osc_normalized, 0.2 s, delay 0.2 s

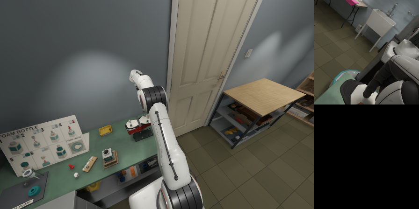R 600 -138 220, -6 -2 -100, -99 -12 6, 21, tips 21 36 177, 22 96 179, 9 62 105, -14 57 93, -30 56 84. Base. Camera 18 116 835, 67 -36 -65, -47 -88 0

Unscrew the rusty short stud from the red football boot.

[0.004, -0.003, -0.013, -0.002, 0.015, -0.481, 0.86, 0.001, 0.015, 0.000, 0.004, -0.027, -0.002, 0.000, 0.000, 0.000, 0.000, 0.000, 0.000, 0.000, 0.000, 0.000, 0.000, 0.000, 0.000]
